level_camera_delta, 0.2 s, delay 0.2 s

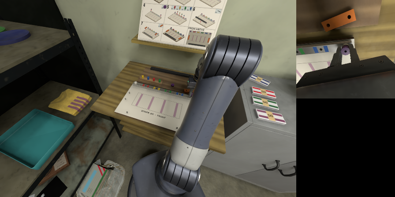R 286 543 498, 0 100 0, 99 0 -16, 23. Base. Camera 601, 0 76 65, 100 0 0

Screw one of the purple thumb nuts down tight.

R500499500500500500510
